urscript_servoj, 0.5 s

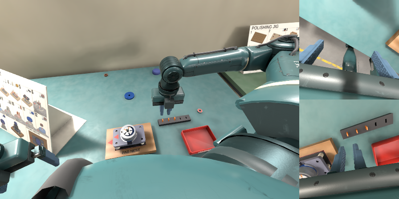R joints 83 67 -95 131 80 -84 89, 330 -249 110, -1 -1 -100, -42 -91 1, 18. L joints 102 58 -106 135 -90 81 -104, 318 200 154, -1 0 -100, 0 -100 0, 110. Torso joints 462. Base. Head -30 48. Camera 97 -40 528, 58 -33 -74, -50 -87 0
servoj([1.4449, 1.1737, -1.6595, 2.2923, 1.3983, -1.4623, 1.5615]) # right
rq_move(213) # right
servoj([1.7752, 1.0173, -1.8557, 2.3528, -1.5647, 1.4198, -1.8212]) # left
rq_move(0) # left
set_torso([0.462])
set_base([0.000, 0.000, 0.0000])
set_head([-0.5237, 0.8383])

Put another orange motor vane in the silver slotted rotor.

servoj([1.3532, 1.3443, -1.7051, 2.2339, 1.3122, -1.3487, 1.2660]) # right
set_base([0.000, 0.000, 0.0003])
